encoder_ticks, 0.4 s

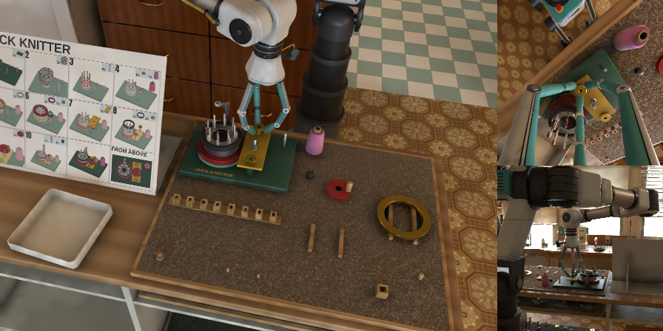R joints 87 46 -98 113 -99 82 -136, 424 -129 876, 1 -2 -100, 91 41 0, 19, tips 0 -15 198, 14 7 198, -15 8 199. Torso joints 372. Base. Camera 1214 7 1583, -68 -13 -72, -23 97 4
3034,2572,932,3333,921,2977,498,19,0,-15,198,14,7,198,-15,8,199,372,0,0,2048

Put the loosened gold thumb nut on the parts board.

3049,2571,918,3334,927,2973,217,4,0,-5,195,0,1,194,0,-2,193,372,0,0,2048
